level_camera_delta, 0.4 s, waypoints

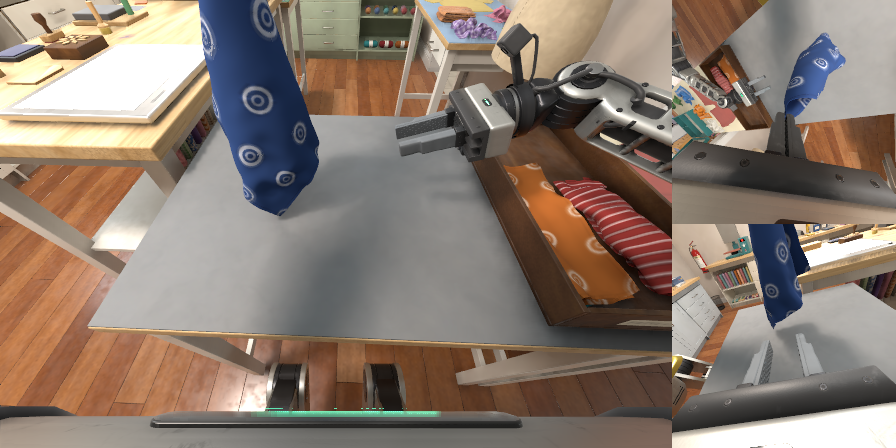R 105 211 322, -95 31 2, 3 0 100, 34. L -104 -66 346, 42 91 -1, -70 33 64, 2. Base. Head 0 53. Camera 352, 0 80 61, 100 0 0

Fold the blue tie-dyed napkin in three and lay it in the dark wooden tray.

R500499500 L500500500500500500498
